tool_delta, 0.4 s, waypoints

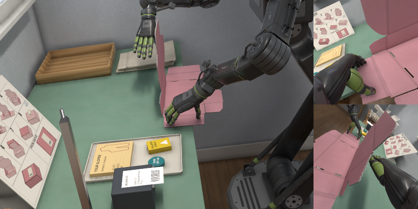R -108 681 1808, 0 100 -3, -22 -3 -97, 28, tips 56 104 74, 26 141 100, 5 153 102, -17 145 97, -40 123 85. L -10 799 1435, -6 95 30, 100 7 0, 84, tips 14 3 124, 21 -96 126, 4 -96 125, -12 -97 121, -28 -96 107. Base. Camera 1598, -6 46 89, 99 14 0

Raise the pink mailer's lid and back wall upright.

R464452515496499508499t500500500i501503496m500500500r500499500l500500500 L508499480498497512497t502497501i500500499m500500500r498501501l500499500 B500500500
